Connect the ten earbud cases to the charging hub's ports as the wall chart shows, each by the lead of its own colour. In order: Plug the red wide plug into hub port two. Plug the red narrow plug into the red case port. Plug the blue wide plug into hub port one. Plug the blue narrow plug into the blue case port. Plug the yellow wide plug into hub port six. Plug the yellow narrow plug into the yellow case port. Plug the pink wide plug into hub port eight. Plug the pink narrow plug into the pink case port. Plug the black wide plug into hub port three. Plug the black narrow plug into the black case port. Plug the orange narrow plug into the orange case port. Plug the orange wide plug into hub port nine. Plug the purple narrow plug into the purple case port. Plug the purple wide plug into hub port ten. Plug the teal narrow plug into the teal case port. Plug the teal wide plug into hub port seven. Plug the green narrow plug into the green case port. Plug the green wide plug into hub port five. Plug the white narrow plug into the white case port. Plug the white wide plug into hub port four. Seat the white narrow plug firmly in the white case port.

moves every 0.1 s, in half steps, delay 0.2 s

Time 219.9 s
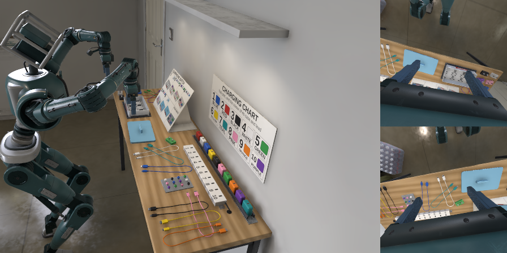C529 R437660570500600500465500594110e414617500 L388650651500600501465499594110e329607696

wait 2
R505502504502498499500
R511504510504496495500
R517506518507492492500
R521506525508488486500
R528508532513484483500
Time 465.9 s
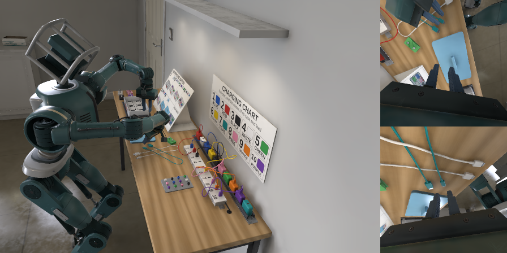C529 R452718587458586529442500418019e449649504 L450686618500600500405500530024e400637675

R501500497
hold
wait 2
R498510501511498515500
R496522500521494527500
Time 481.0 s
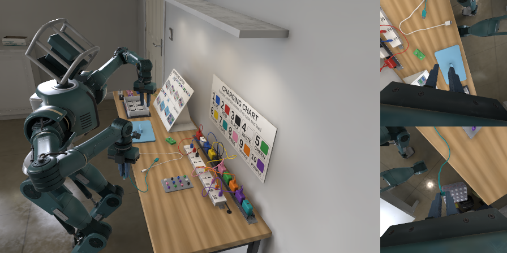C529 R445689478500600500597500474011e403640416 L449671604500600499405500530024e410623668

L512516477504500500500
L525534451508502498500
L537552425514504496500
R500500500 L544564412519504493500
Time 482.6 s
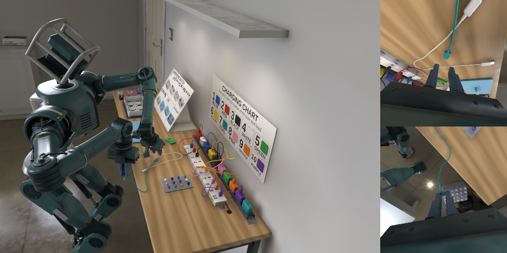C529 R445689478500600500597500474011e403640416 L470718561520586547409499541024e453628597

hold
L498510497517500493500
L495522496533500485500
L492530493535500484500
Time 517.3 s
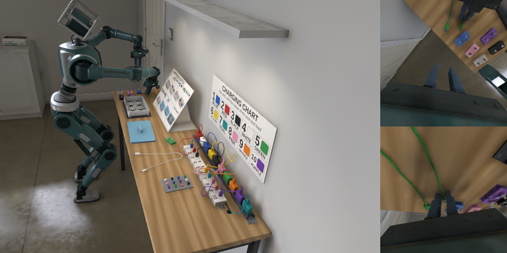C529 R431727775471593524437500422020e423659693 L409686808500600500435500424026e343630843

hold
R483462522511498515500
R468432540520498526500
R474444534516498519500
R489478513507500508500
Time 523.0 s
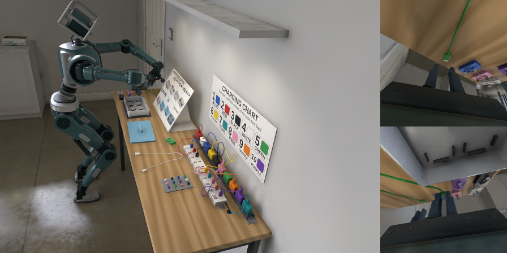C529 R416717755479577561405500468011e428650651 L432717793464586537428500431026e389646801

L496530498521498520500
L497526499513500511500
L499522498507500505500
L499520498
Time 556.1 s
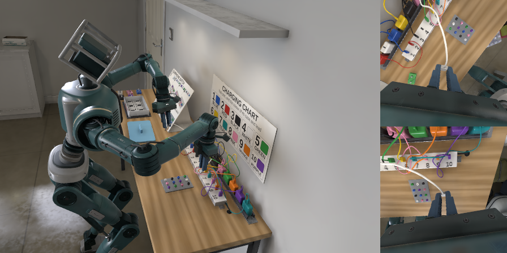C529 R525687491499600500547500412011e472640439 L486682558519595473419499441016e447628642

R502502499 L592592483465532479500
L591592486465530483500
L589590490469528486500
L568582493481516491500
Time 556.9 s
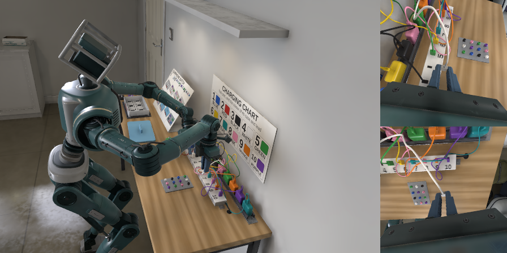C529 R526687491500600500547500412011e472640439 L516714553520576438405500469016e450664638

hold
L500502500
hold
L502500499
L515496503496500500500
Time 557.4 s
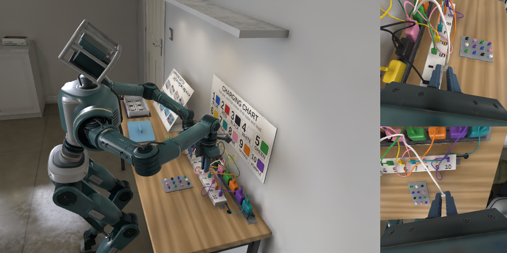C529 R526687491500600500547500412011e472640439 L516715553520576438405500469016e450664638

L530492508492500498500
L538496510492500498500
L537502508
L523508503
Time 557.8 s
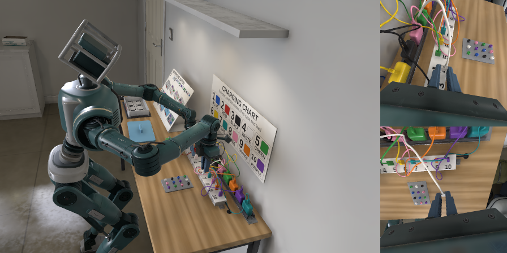C529 R526687491500600500547500412011e472640439 L521714554521573435405499469016e451666636

L510512501499500498500
L502514499
L500514500
L500514500
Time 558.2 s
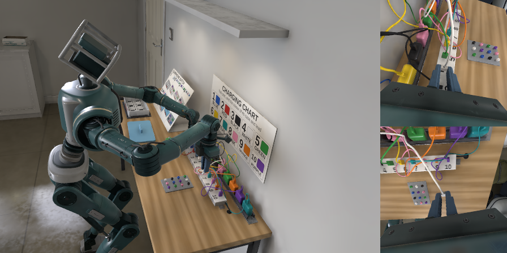C529 R526687491500600500547500412011e472640439 L524716555521572434405500469016e451668634

L500516500
L498512501
hold
hold
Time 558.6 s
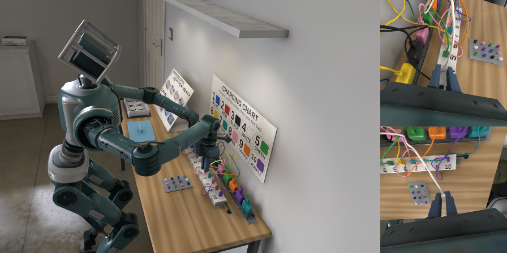C529 R526687491500600500547500412011e472640439 L524717555522572434405500469016e451669634

L498512501
L498518501
L498522501
L497522499
L497524499
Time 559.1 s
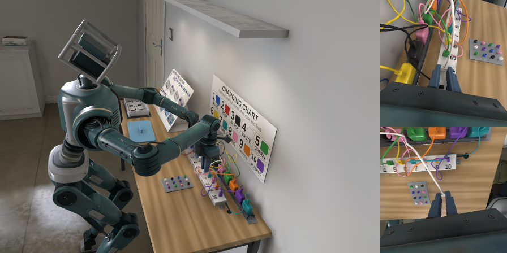C529 R526687491500600500547500412011e472640439 L524718555522571433405500469016e451670634

L497524499
L498526501
L497522499
L497522499
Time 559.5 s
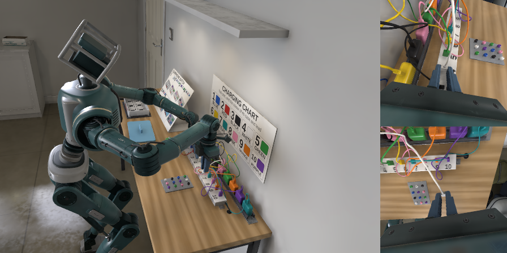C529 R526687491500600500547500412011e472640439 L525719555522571433405500469016e451671633

L497524499
L497526499
hold
hold
L497516499505500504510
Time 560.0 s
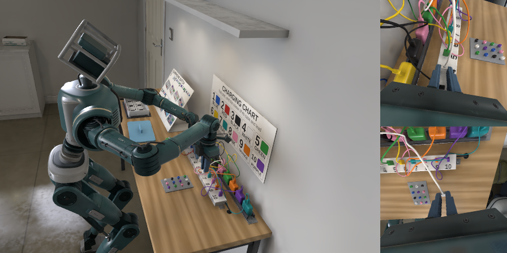C529 R526687491500600500547500412011e472640439 L525719555522571433405501469016e451671633

L497508499
hold
L500496500
hold
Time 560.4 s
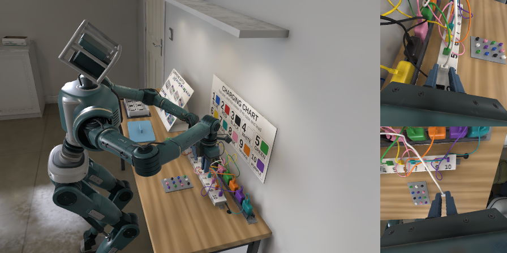C529 R526688491500600500547500412011e472640439 L524720555521572434405499470026e451671633

hold
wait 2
R496504533501496497500e509488511 L492472514
R492506570502492496500e522486526 L480444525503500501500
R488506607502484492500 L464414530516500504500
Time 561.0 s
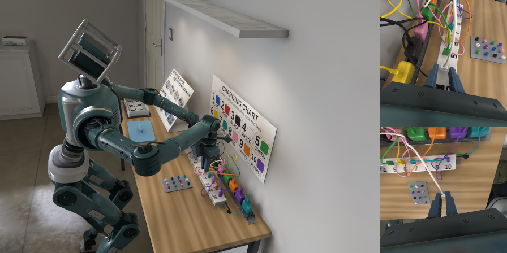C529 R526687491500600500547500412011e473639440 L524720555521572434405499470026e451669634

R486510626506476487500 L448404526532500511500
R485512636510468485500 L432410538538500513500
R486514638513462483500 L415428557538500513500
R488514642517456481500 L406442573535502512500
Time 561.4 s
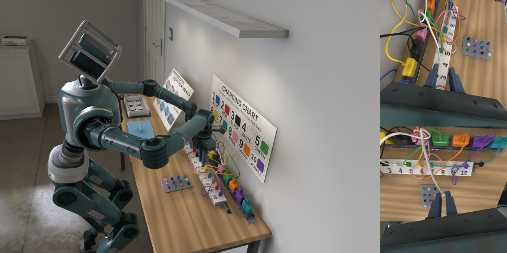C529 R523689514507600503558498419011e481638450 L516702561518582446405500469026e450652642

R488514642520452479500e535504563 L404446577532502511500
R489514643523450480500e532510562 L404452582529500511500
R491516644526446480500e529518566 L405456583528500512500
R494518645529442483500e526530564 L403460584528500512500
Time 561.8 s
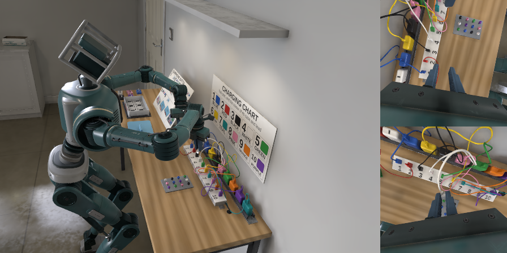C529 R521692543517597518581497441011e489639464 L497690576512594467405501469026e441638653

R495518642531440486500e522540561 L406462585525502511500
R496518636535438489500e520552562 L404462586524502509500
R503522628536436490500e513558562 L405462588521500508500
R514530596536438495500e506574554 L404464586518500508500
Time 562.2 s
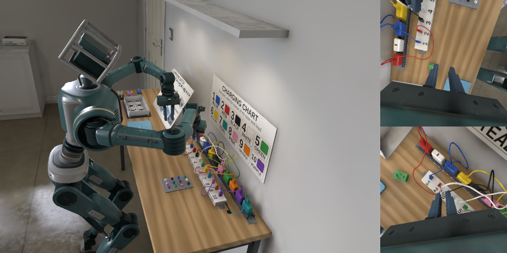C529 R519696573514589544598495478011e494647478 L477681594506599485405501469026e428630664

R527534565536440498500 L408464584516500507500
R528542537530452499500 L420470572512500505500
R524546521521468500500 L438478557507500505500
R512534509509484499500 L465488535
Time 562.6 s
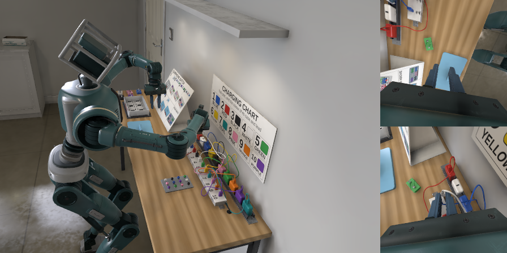C529 R522702592492575566598493520011e494662489 L458674611502600497405501469026e410628673

R504518502
R502504499500500500500 L498500501501502502500
R502502499
L500500500
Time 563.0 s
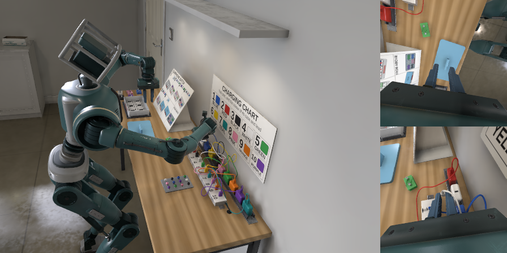C529 R524708594485571569595491530011e493666492 L452672617501600499405500469026e405629675

hold
R503500501
R515504510497500499500
R528508521496502498500
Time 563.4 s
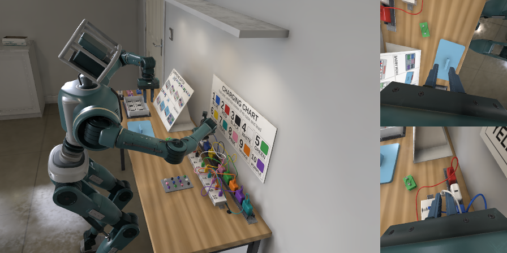C529 R525708594485571569595491530011e493666492 L452672617500600500405500470026e405629675

R532508527
R530506524497500499500
R521504516
R511504507
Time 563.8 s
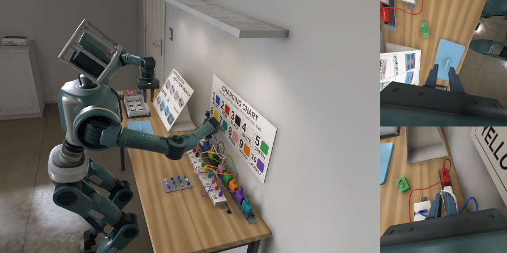C529 R531710598485572568595491530011e493666501 L452672617500600500405500470026e405629675

R504510502
R500514500
R499514498
hold
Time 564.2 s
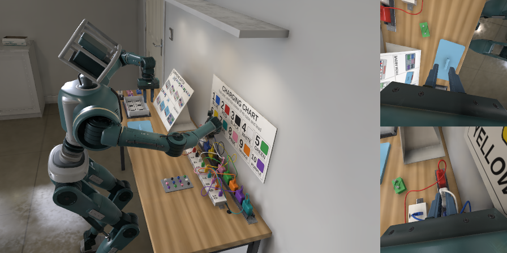C529 R532711599486572568595491530011e493666504 L452672617500600500405500470026e405629675

hold
R500512500
R500516500
R500518500
R500520500
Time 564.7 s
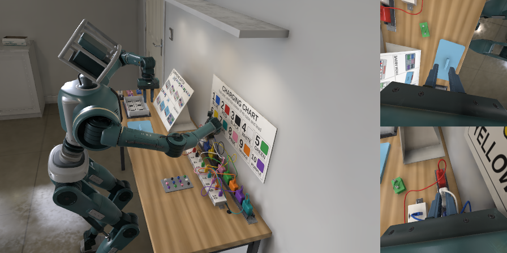C529 R532711599486572568595491530011e493666504 L452672617500600500405500470026e405629675

R499520498
R499522498
hold
R500522500
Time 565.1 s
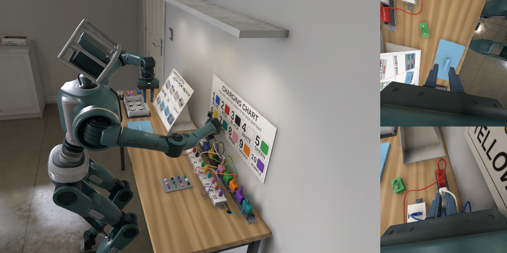C529 R532711599486571568595491530011e493667503 L452672617500600500405500470026e405629675

hold
R500520500
hold
hold
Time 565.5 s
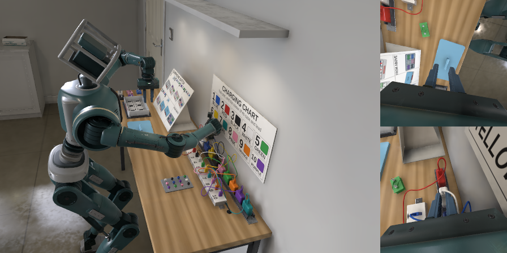C529 R532712599485572568595491530011e492667504 L452672617500600500405500470026e405629675

R499512498497502499510
R499506498
R498504501
hold
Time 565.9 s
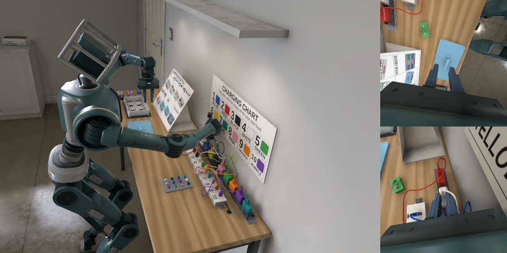C529 R532713599486572568595491529021e492667503 L452672617500600500405500470026e405629675

R500498500
hold
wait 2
R501476486
R498450469497500499500
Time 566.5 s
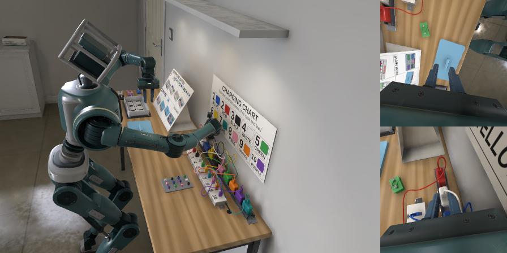C529 R532712599486572568595491529021e493667503 L452672617500600500405500470026e405629675

R487422459488500500500
R471410459481500499500
R448408459476502498500
R423434455471502498500
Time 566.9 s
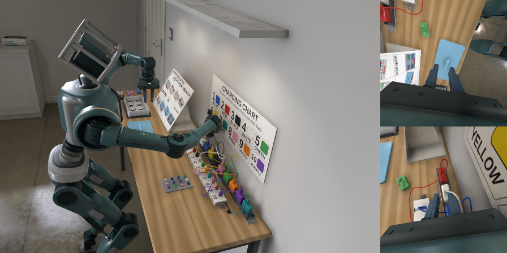C529 R530701593487576564595492529021e495658495 L452672617500600500405500470026e405629675

R407452455474500499500
R398464456477500500500
R391474457479500500500
R390480458481500499500
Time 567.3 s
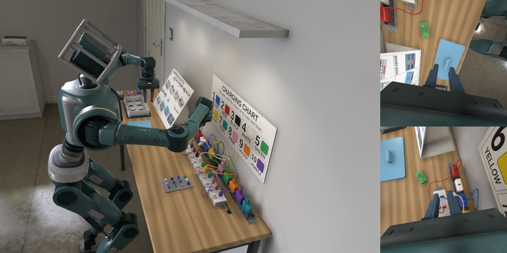C529 R514688584489586549596496529021e495646485 L452672617500600500405500470026e405629675

R391484460484498500500
R396486461487498501500e492468479
R415490469489500502500 Le497496499
R441496479
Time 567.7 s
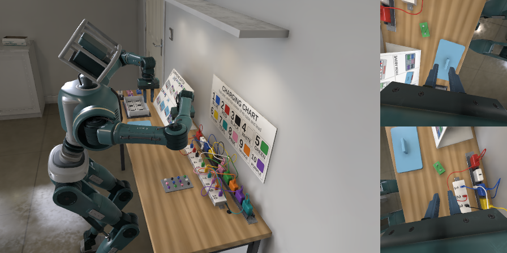C529 R492683575490592538596498529021e494639479 L452672617500600500405500470026e405629675

R471498489
hold
hold
hold
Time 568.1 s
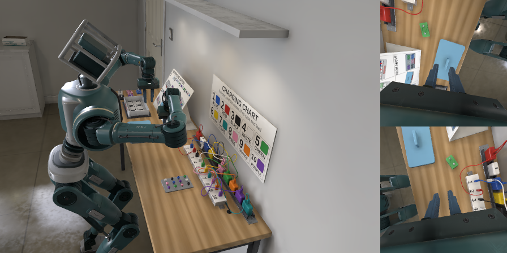C529 R481682571490593535596500529021e493637477 L452672617500600500405500470026e405629675

hold
R516514484504506502500 L531502489500500500493
R533528465511516503500 L565502476
R550542447521532504500 L599504463500496500500
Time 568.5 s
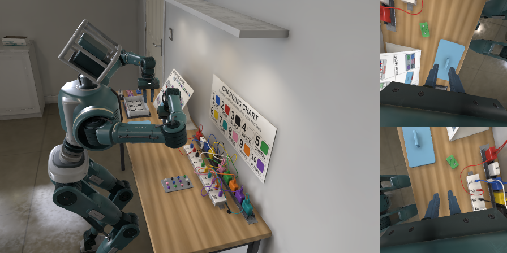C529 R482683570489593536596500528021e493638476 L454672617500600499405500470020e407628674

R555546443530544503500 L616508458499488498500
R555546443533548501500 L625510452496474498500e594486438
R553544444534550499500 L627514451495460496500
R556546444533550497500 L625516452494446494500
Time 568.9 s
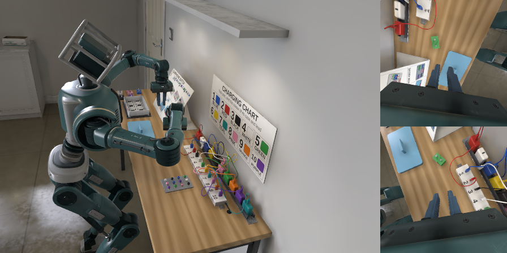C529 R493692559500584555600500500021e485648454 L476673608500600498408499461019e426626664

R557546443532548495500 L621520453492436493500
R550538450524536493500 L608522455493432492500
R537530460515524494500 L598526461494430490500
R521518476508512498500 L582532466494428490500
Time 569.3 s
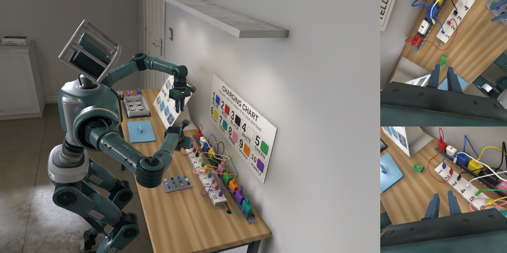C529 R505701547523570568595500468021e472655438 L501677598505600495432500427019e441626649

L569538471494428490500
R502500499 L555548475496430489500
L546554480498430489500
L539562484500430488500
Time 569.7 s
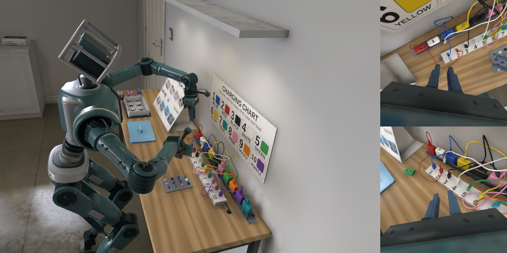C529 R507703544527567569593501463021e469656436 L516685591514599497476500403019e449630640

L535568484500434488500
L526566489499446491500
L518558494501462495500e514518473
L511534498501480497500
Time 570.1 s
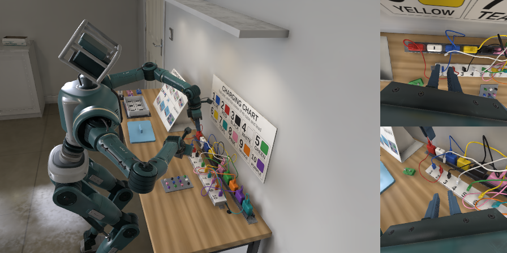C529 R507703544527567569593500463021e469656436 L523699588520598505522500402019e454635632

hold
L500500500499498498500
hold
hold
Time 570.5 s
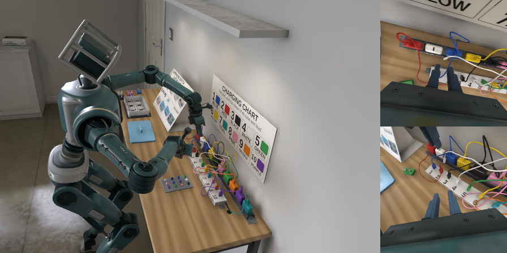C529 R507703544527567569593500463021e469656436 L524703588521597507531500405019e455636630

L498502504501508497495
L493504508500514493500
L492506510499520491500
L492506510500522488500
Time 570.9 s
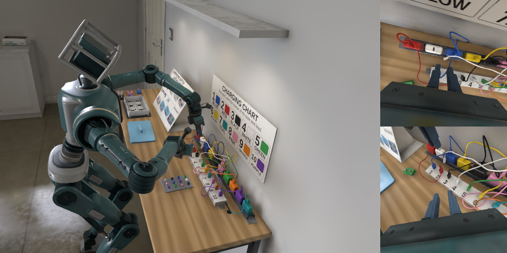C529 R507703544527567569593500463021e469656436 L524703589524597506526499404014e454635633

L492508507499524487500
L492508507497526488500
L494508506497526488500
L497508506496526486500
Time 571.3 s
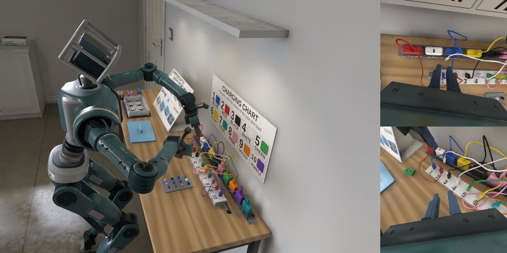C529 R507703544527567569593500463021e469656436 L522705590533594500510497401014e450636640

L497508506495526487500
L499508505496526489500
L499508503496526489500
L499510503495524487500
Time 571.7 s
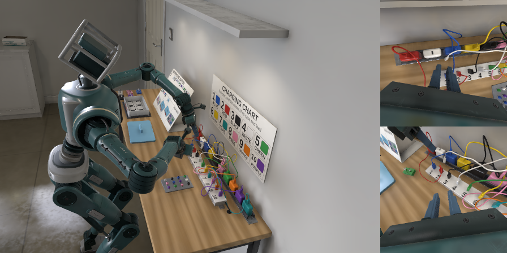C529 R507703544527567569593500463021e469656436 L521706592541591490490494401014e446638647

L499512503493524488500
L502512503493524488500
L503516501492524491500
L506518499492520491500
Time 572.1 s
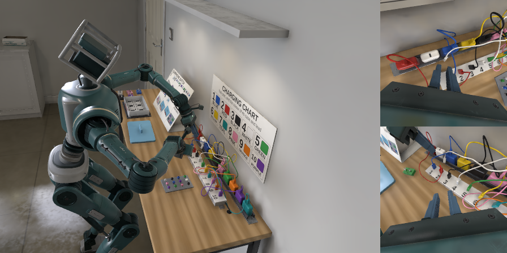C529 R507703544527567569593500463021e469656436 L521709592546586479472491404014e442642653

L509520495496512493500
L509518492
L506512494
hold
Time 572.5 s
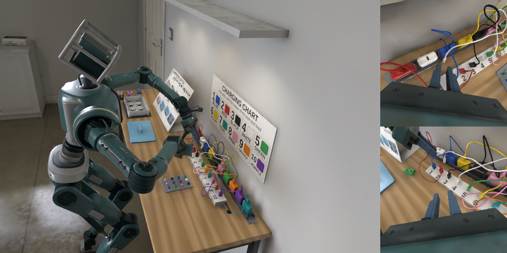C529 R507703544527567569593500463021e469656436 L523713591547583471462490408014e442646654

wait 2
L500502500
L503506498
L507510496
L507510496
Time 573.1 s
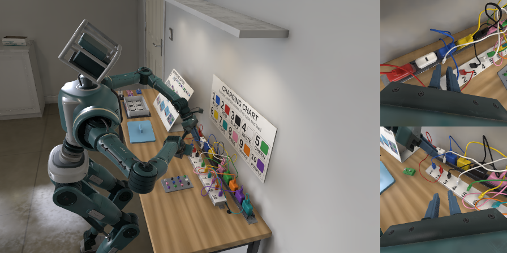C529 R507703544527567569593500463021e469656436 L523713591547583471462490408014e442647653

L507510496
L507508496
L507508496
L505508497
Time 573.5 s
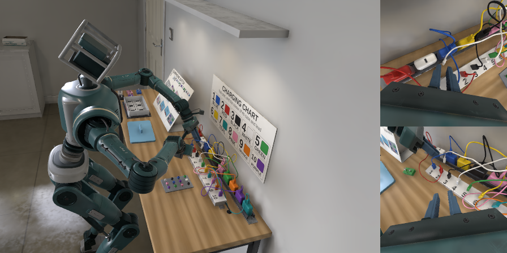C529 R507703544527567569593500463021e469656436 L525716590547583471462490408014e444648652

L505510497e508498493
L505510497
L507510496
L505510497
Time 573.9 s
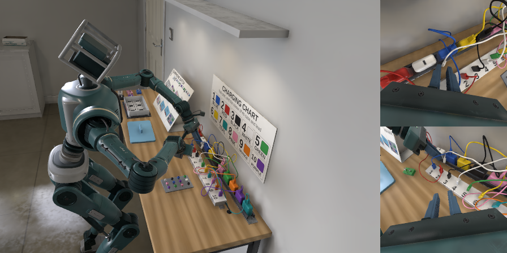C529 R507703544527567569593500463021e469656436 L526718589547583471462490408014e445649650

L505510497
L505510497
L507510496
L507510496
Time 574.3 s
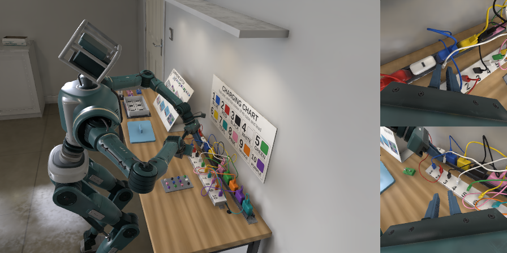C529 R507703544527567569593500463021e469656436 L527720589547583471462490408014e446650649

L505510497
L504510495
hold
L500500500
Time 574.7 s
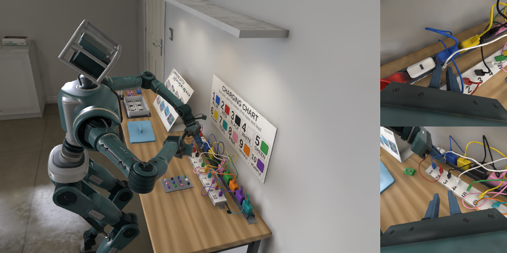C529 R507703544527567569593500463021e469656436 L528722588547583471462490408014e446651648

hold
hold
hold
hold
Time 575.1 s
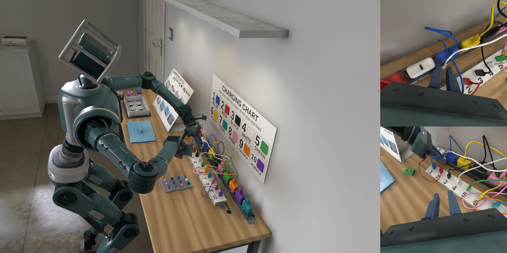C529 R507703544527567569593500463021e469656436 L528722588547583472462490408014e446651648

hold
hold
L501502497
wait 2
L501504497500500500486
hold
L499504498
hold
